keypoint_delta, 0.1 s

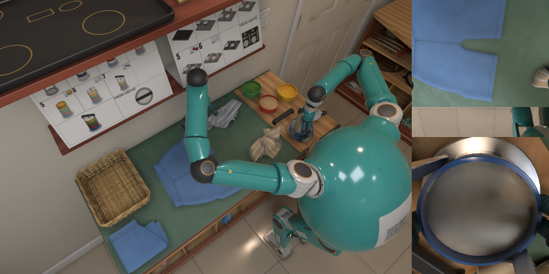R 453 1093 795, 0 100 1, -7 1 -100, 102, tips 0 -61 146, 12 58 147, -12 58 147. L -44 860 656, 1 100 0, 84 0 55, 126, tips 0 75 145, 12 -74 147, -12 -74 147. Base. Camera 1148, -2 83 56, 100 3 0

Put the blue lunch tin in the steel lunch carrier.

R500501500501499504500500495t500499500i500502500m500502500 L500500500 B500500500
